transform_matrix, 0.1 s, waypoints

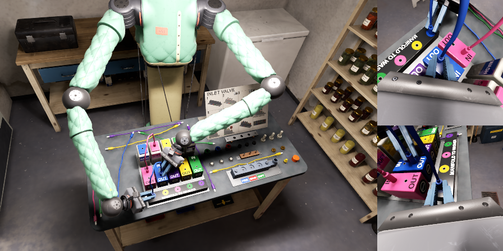R 890 -142 54, -39 79 -48, 90 43 -2, 14. L 787 -81 88, 46 -54 -70, -76 -65 0, 17. Base. Camera 1425 -118 1210, -64 14 -76, 13 99 8
right matrix: -0.186 0.901 -0.391 0.890 0.438 0.432 0.788 -0.142 0.879 -0.024 -0.475 0.054; gripper: 0.014
left matrix: 0.458 -0.760 0.461 0.787 -0.530 -0.650 -0.544 -0.081 0.713 0.005 -0.701 0.088; gripper: 0.017
base: 0.000 0.000 0.000

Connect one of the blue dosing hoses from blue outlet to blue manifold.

right matrix: -0.181 0.899 -0.400 0.888 0.433 0.438 0.788 -0.142 0.883 -0.030 -0.468 0.056; gripper: 0.023
left matrix: 0.456 -0.760 0.463 0.785 -0.537 -0.650 -0.538 -0.080 0.710 -0.003 -0.704 0.091; gripper: 0.023
base: 0.000 0.001 0.000
